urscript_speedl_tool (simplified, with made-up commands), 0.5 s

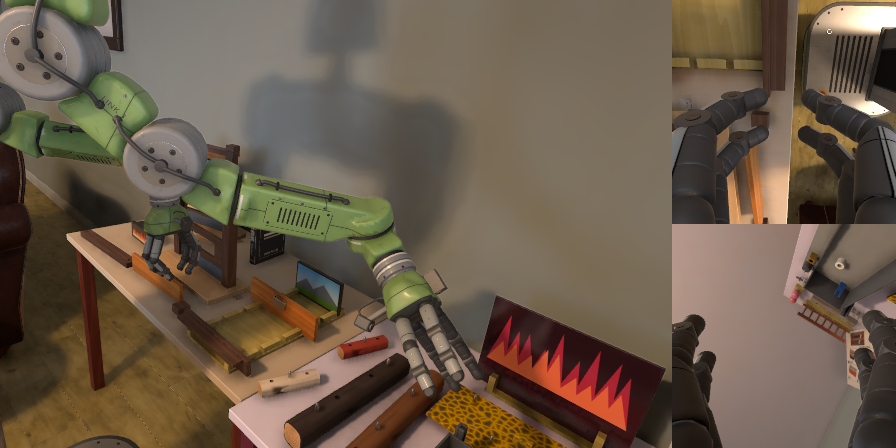R 193 361 453, 46 52 -72, 50 52 69, 126, tips 18 -74 147, 18 74 147, -18 74 147, -18 -74 147. L -309 468 865, 13 99 -6, -68 5 -73, 27, tips 18 21 147, 18 -21 146, -18 -22 146, -18 21 147. Base. Camera 627, 4 35 94, 99 -11 0

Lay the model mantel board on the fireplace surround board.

right: speedl(in_tool([0.000, 0.000, 0.000, 0.00, 0.00, 0.00]), a=5)
right: rq_move(0)
right: set_thumb([0.000, 0.000, 0.000])
right: set_index([0.000, 0.000, 0.000])
right: set_middle([0.000, 0.000, 0.000])
right: set_ring([0.000, 0.000, 0.000])
left: speedl(in_tool([0.094, -0.021, 0.063, -0.03, -0.13, 0.00]), a=5)
left: rq_move(140)
left: set_thumb([0.000, 0.030, 0.000])
left: set_index([0.000, -0.029, 0.001])
left: set_middle([0.000, -0.030, 0.000])
left: set_ring([0.000, 0.031, 0.000])
set_base([0.000, 0.000, 0.000])
